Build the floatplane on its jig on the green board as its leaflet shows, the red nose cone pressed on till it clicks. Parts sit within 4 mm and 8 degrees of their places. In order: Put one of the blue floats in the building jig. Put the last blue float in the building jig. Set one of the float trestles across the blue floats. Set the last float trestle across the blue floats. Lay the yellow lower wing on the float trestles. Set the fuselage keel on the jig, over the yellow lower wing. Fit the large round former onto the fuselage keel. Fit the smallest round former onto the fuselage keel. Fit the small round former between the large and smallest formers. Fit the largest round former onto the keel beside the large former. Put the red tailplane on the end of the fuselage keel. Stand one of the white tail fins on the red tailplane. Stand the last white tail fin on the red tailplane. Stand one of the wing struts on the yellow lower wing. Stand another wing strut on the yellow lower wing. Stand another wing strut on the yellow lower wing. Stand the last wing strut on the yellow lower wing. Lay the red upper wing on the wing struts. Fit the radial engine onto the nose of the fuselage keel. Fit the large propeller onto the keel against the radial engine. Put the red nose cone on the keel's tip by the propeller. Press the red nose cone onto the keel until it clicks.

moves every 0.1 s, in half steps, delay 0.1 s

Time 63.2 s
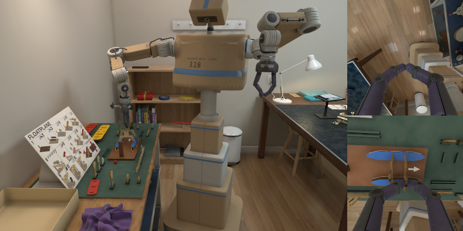C518 R430632613500600504502496600000t500495644i500508645e413536653 L601566536500600500405500533000t500509645i500495646e648490559

hold
R502510500502500500500
R504518503504500501500
R504512503
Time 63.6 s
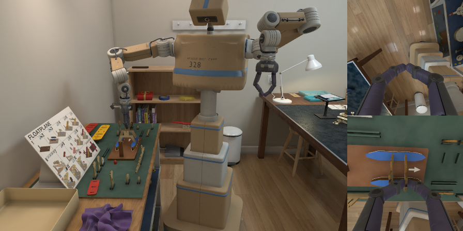C518 R430634612500600505502495600000t500495644i500508645e414537652 L601566536500600500405500533000t500509645i500495646e648490559

hold
hold
hold
hold
R500502500
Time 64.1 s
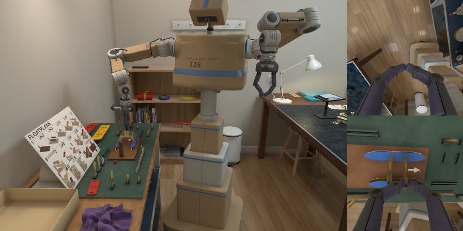C518 R430635613500600505502495600000t500495644i500508645e414538651 L601566536500600500405500533000t500509645i500495646e648490559

R500506498
hold
R502498502
hold
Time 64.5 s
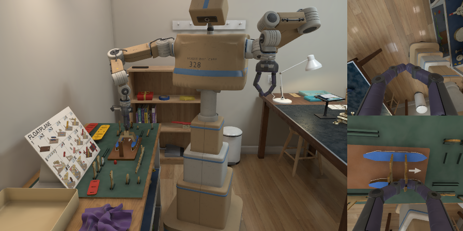C518 R430637612500600505502495600000t500495644i500508645e414538650 L601566536500600500405500533000t500509645i500495646e648490559

hold
hold
R502502502
R502506502
hold
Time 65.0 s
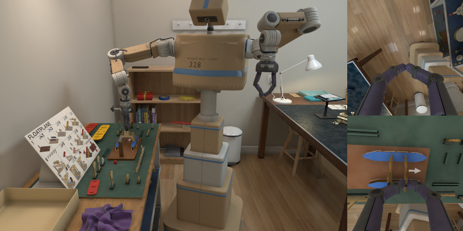C518 R430637612500600505502495600000t500495644i500508645e414538651 L601566536500600500405500533000t500509645i500495646e648490559

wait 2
Rt500514493i500477488
Rt500501500i500499500
R502498502t500498500i500502500
Rt500496500i500504500
Rt500496499i500503499
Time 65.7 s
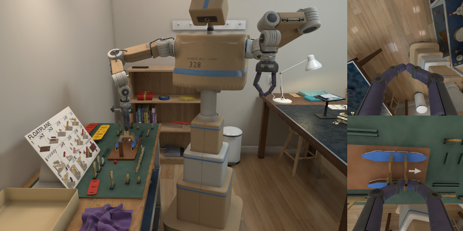C518 R430638612500600505502495600000t500493645i500510646e414539651 L601566536500600500405500533000t500509645i500495646e648490559

hold
Rt500496500i500502500
Rt500496501
R502488500t500496501i500502501
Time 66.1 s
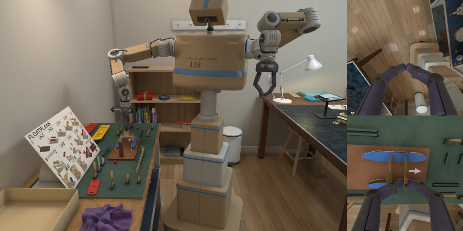C518 R430638612500600505502495600008t500489645i500513645e414539651 L601566536500600500405500533000t500509645i500495646e648490559

R502472500
R502470500
hold
hold
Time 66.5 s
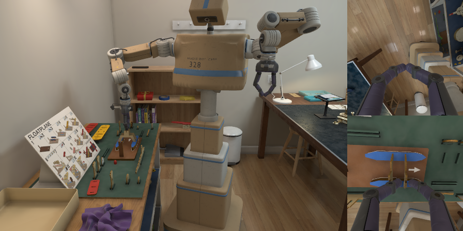C518 R430634612500600505502495600013t500485645i500515646e414537651 L601566536500600500405500533000t500509645i500495646e648490559

hold
R481488515500512500500t500487500i500513500
R459480532498526500500t500475500i500525500
R442488548496540501500t500474500i500527500
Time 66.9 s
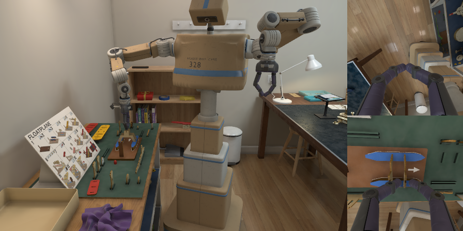C518 R429633613500600505506495600019t500482646i500517646e413536653 L601566536500600500405500533000t500509645i500495646e648490559

R432502559495550503500t500483500
R432514561497554504500
R432520559496558501500
R437524555496558501500
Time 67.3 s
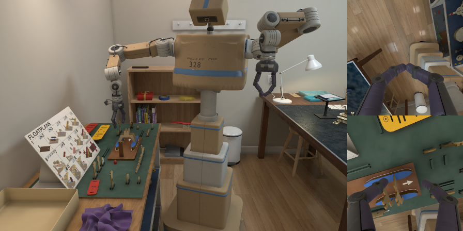C518 R415633624500600503540497592070t500456646i500543647e413533667 L600566536500600500405500533000t500509645i500495646e648490559

R441528556496560501500
R443528554496558501500
R443526554496556501500
R441524556496558501500
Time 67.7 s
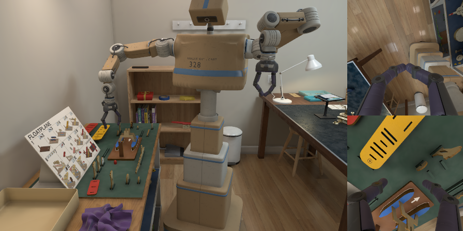C518 R401640636501600500575500566072t500456646i500544646e413532674 L600566536500600500405500533000t500509645i500495646e648490559

R437524557496558501500
R437524557494556501500
R438524559496554501500
R452520551496542501500
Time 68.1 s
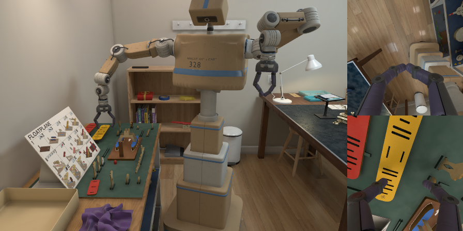C518 R387646648500600497596501527072t500456646i500544646e414534675 L600566536500600500405500533000t500509645i500495646e648490559

R466516539498530500500
R483508522
R495498507500504502500
R502496502
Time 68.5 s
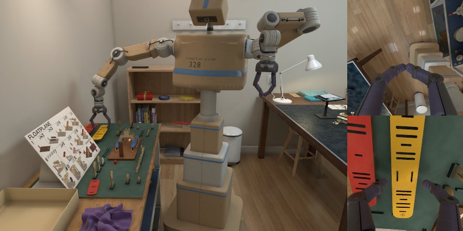C518 R378650656500600495600500504072t500456646i500544646e414538674 L600566536500600500405500533000t500509645i500495646e648490559

hold
R504498501
R504508501
R504520501
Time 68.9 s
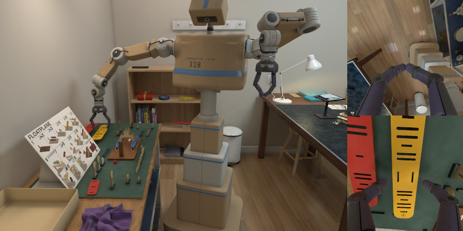C518 R378650656499600495600501504072t500456646i500544646e414538674 L600566536500600500405500533000t500509645i500495646e648490559

R506522501
R506518501
R504510501
hold
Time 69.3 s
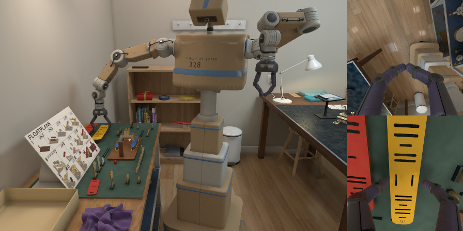C518 R378655656499600495600501504072t500456646i500544646e415542672 L600566536500600500405500533000t500509645i500495646e648490559

hold
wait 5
Rt500505500i500495500
hold
Rt500505500i500495500
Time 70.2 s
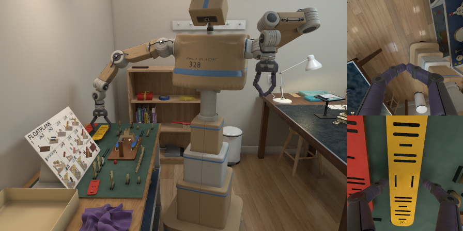C518 R378656656499600495600501504070t500457646i500543646e415542671 L600566536500600500405500533000t500509645i500495646e648490559

Rt500505500i500495500
Rt500505500i500495500
Rt500499500i500495500
Ri500495500
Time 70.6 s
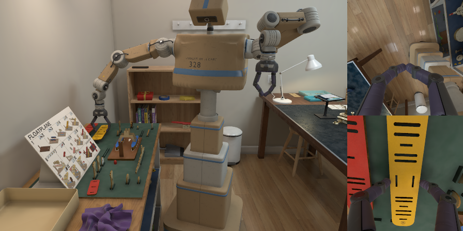C518 R378656656499600495600501504058t500463646i500537647e415542671 L600566536500600500405500533000t500509645i500495646e648490559

R502496500t500507499i500492499
Rt500508499i500492499
Rt500508499i500493499
Rt500507500i500491499
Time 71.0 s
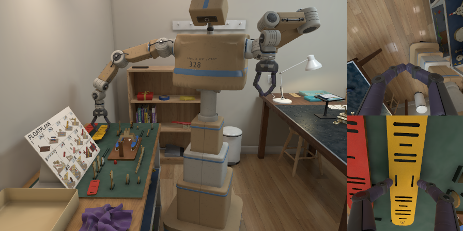C518 R379655656499600495600501504047t500468645i500531646e415542671 L600566536500600500405500533000t500509645i500495646e648490559

Rt500507499i500490498
R502494500t500507499i500489498
R504486501t500508498i500487497
R504484503t500509498i500486497
Rt500510498i500485497
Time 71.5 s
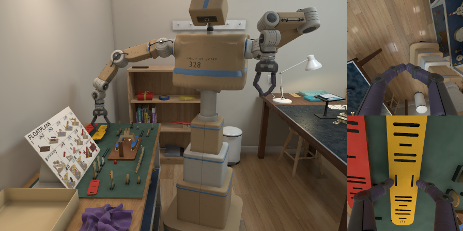C518 R379655656499600495600501504045t500469646i500530646e415541672 L600566536500600500405500533000t500509645i500495646e648490559

Rt500511497i500484496
R502496500t500512497i500482495
hold
R509486491500494500500t500514496i500480494
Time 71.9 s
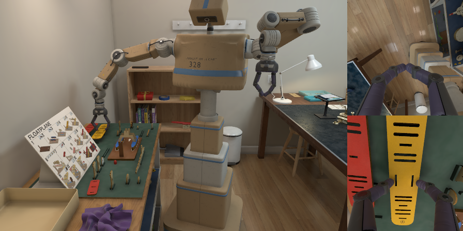C518 R378654656499600495600501504045t500469646i500530646e414540673 L600566536500600500405500533000t500509645i500495646e648490559

R524466477500482500500t500515496i500478494
R536450465500470500500t500516496i500477493
R542440460502462502500i500476492
R545440458502458502500t500518495i500474492
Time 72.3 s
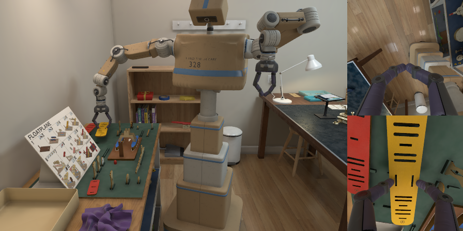C518 R384646650499600495598502520045t500469646i500530646e414535676 L600566536500600500405500533000t500509645i500495646e648490559

R542442460502458500500
R540448462502456500500t500519494i500472490
R540454462502456500500
R542460460502458500500t500521494i500470489
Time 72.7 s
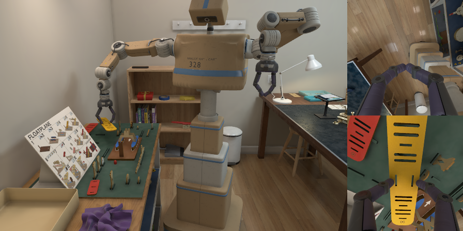C518 R392635642499600496586503550045t500469646i500530646e414529680 L600566536500600500405500533000t500509645i500495646e648490559

R547466457502456500500t500522493i500468488
R549474457502458500500
R551480457502458500500t500523492i500466487
R551486457502458500500t500524492i500465486
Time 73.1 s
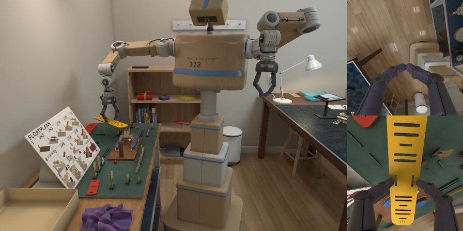C518 R402629632499600497565503576045t500469646i500530646e414528678 L600566536500600500405500533000t500509645i500495646e648490559

R555492458502458498500t500525491i500464485
R557496456500458498500t500526491i500463484e492510456
R559498454500456500500t500527490i500461483
R562498451502456500500
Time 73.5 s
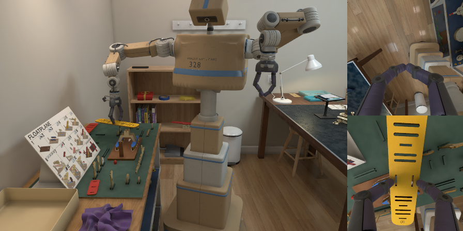C518 R414628623500600498538502593045t500469646i500530646e413531671 L600566536500600500405500533000t500509645i500495646e648490559

R566500449502458500500t500528490i500459482
R562502451500462500500t500529489i500458481
R553502455500468500500
R537502469500480500500t500531488i500456479
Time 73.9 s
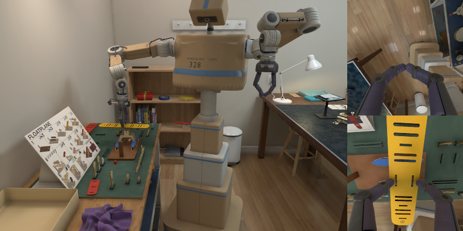C518 R427629612500600499508501600045t500469646i500530647e413534659 L600566536500600500405500533000t500509645i500495646e648490559

R518500487500492500500
Rt500532487i500455478
hold
hold
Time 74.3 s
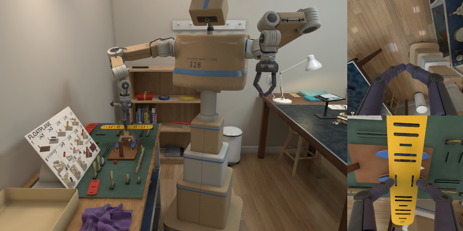C518 R431629609500600499502501600045t500469646i500530647e413536653 L601566536500600500405500533000t500509645i500495646e648490559

hold
R500504502
R499512504502500500500
R499512504
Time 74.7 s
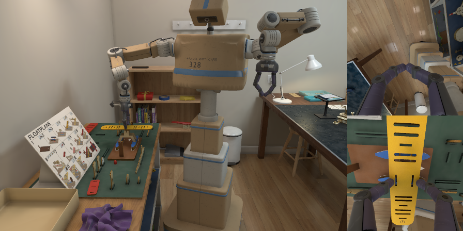C518 R430630609500600500502500600045t500469646i500530647e413536653 L601566536500600500405500533000t500509645i500495646e648490559

R502506502
R502502498
R502500498
R500498498
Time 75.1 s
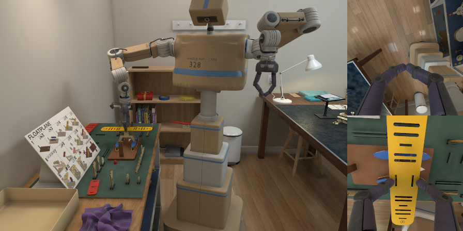C518 R430632609500600500502500600045t500469646i500530647e414537652 L600566536500600500405500533000t500509645i500495646e648490559

R501498496
hold
R502496498
R502496502
R503496507
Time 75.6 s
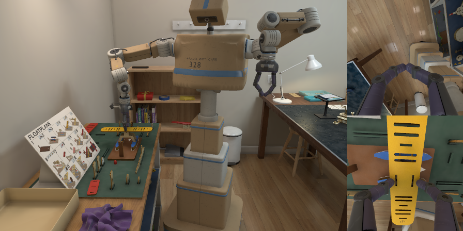C518 R430632608500600500502500600045t500470645i500531647e414537652 L601566536500600500405500533000t500509645i500495646e648490559

R502498510
R502498510
R501498508
R501496506
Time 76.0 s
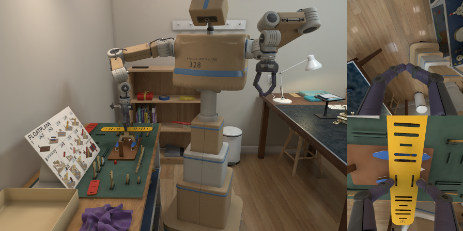C518 R430633609500600500502500600045t500470645i500531647e414537653 L600566536500600500405500533000t500509645i500495646e648490559

R502498502
R502500498
R502500498
R500500498
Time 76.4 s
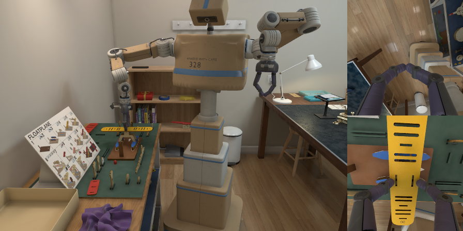C518 R430633609500600500502500600045t500470645i500531647e414537653 L601566536500600500405500533000t500509645i500495646e648490559

hold
hold
R502496500
hold
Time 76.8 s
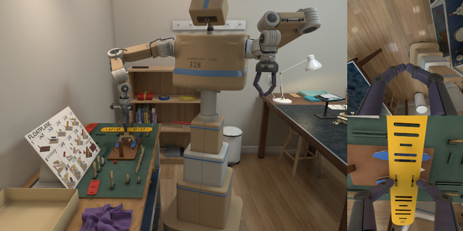C518 R430633609500600500502500600045t500470645i500531647e414538652 L600566536500600500405500533000t500509645i500495646e648490559

R502498500
R502504502
R502512502
R504514501
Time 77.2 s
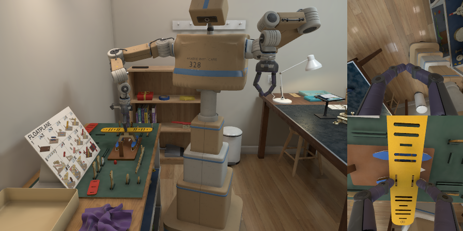C518 R430634609500600500502500600045t500470645i500531647e414538652 L601566536500600500405500533000t500509645i500495646e648490559

R502514500
R502514502
R502514502
hold
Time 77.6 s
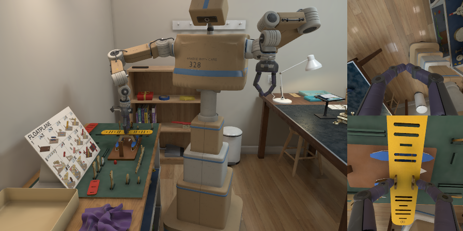C518 R430638609500600500502500600045t500470645i500531647e414540651 L600566536500600500405500533000t500509645i500495646e648490559

hold
hold
R502498500t500528489i500458481
Rt500515496i500475492
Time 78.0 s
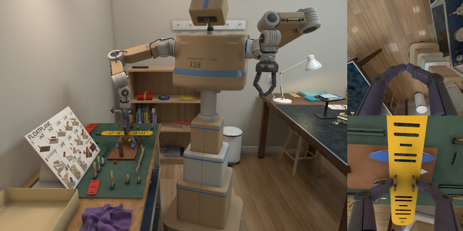C518 R430639609500600500502500600045t500470645i500531647e414540651 L601566536500600500405500533000t500509645i500495646e648490559

Rt500499500i500498499
Rt500493501i500506500
Rt500492501i500508500
hold
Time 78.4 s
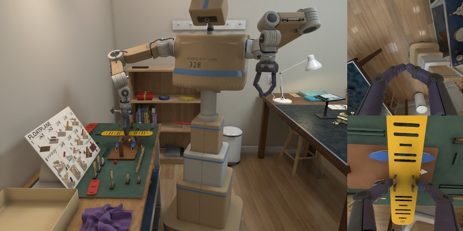C518 R430639609500600500502500600050t500466646i500532646e415540651 L601566536500600500405500533000t500509645i500495646e648490559

Rt500498500i500503500
hold
R502492502
R502486502
R502484502
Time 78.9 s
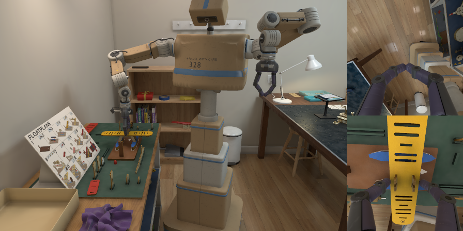C518 R430639609500600500502500600059t500462646i500537647e414540651 L600566536500600500405500533000t500509645i500495646e648490559

hold
hold
hold
R522474491500518502500t500512500i500488500
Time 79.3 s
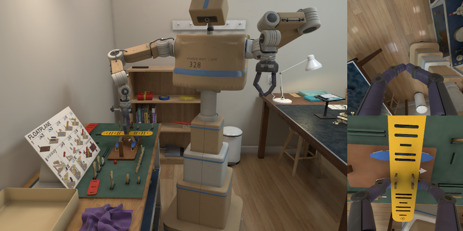C518 R430637609500600500502500600059t500462646i500537647e414540652 L601566536500600500405500533000t500509645i500495646e648490559

R542454476500538502500
R553454457500554500500t500513500i500488500e508490445
R551466443500562498500t500506500i500488500e515486425
R542482436500566500500t500506500i500495500e523486416
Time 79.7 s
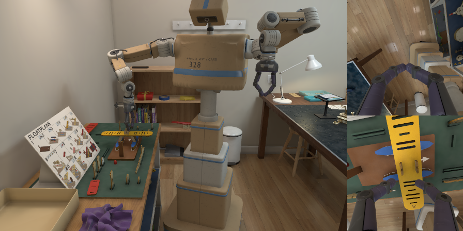C518 R438630604500600500527501596036t500474646i500527647e415538646 L601566536500600500405500533000t500509645i500495646e648490559

R535496430500568500500t500505500i500495500e528496419
R527508429500568500500t500505499i500495499e533510426
R524514433500566500500t500510496i500486495
R522518435500564500500t500501500i500499500
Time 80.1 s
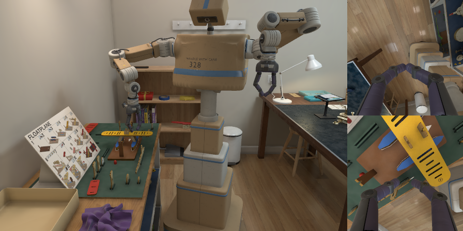C518 R445629588500600500570500572022t500481646i500519647e421537630 L601566536500600500405500533000t500509645i500495646e648490559

R525518429498566500500t500498501
R527520425498568502500
R529518426498566502500
R531514432498556500500t500499500
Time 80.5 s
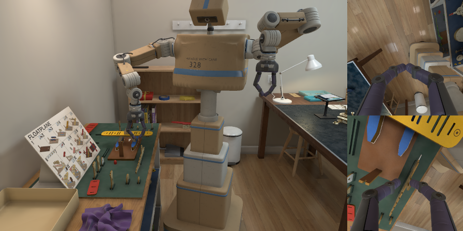C518 R450634573500600501595500530018t500482646i500517646e431542617 L601566536500600500405500533000t500509645i500495646e648490560

R527510443498542500500
R517504468498524502500
hold
R500498502
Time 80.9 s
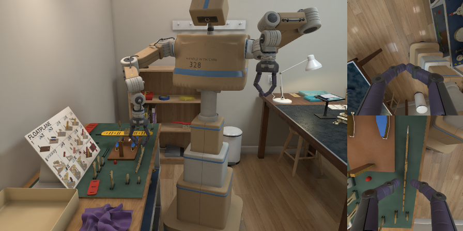C518 R456637561500600500600500498020t500481646i500518647e441545607 L601566536500600500405500533000t500509645i500495646e648490560

hold
hold
hold
hold
R497496504
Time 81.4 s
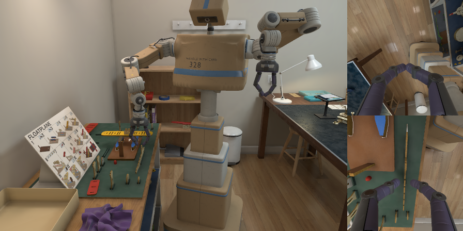C518 R456637561500600500600500498020t500481646i500518647e441545607 L601566536500600500405500533000t500509645i500495646e648490560

R495498503
R497498504
hold
hold
R501518504
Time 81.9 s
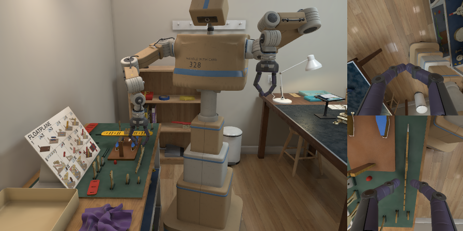C518 R455637561500600500600500498020t500481646i500518647e441545607 L601566536500600500405500533000t500509645i500495646e648490560

R502540502
R502550502
R502550502500500500500
R502550502
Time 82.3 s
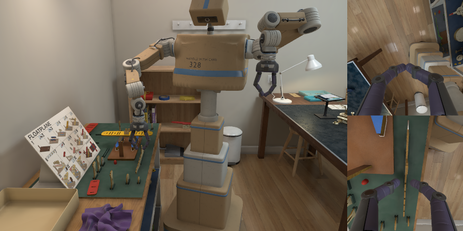C518 R456644561500600500600500498020t500481646i500518647e444549607 L601566536500600500405500533000t500509645i500495646e648490560

R502544502
R502524502
hold
R499498504
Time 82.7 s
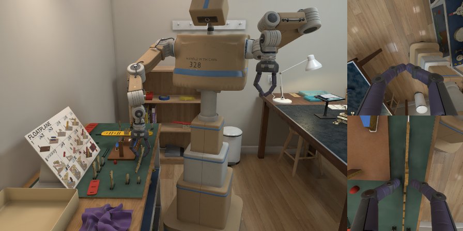C518 R456654561500600501600500498020t500481646i500518647e450554605 L601566536500600500405500533000t500509645i500495646e648490560

hold
Rt500505500i500495500
hold
Rt500505500i500495500
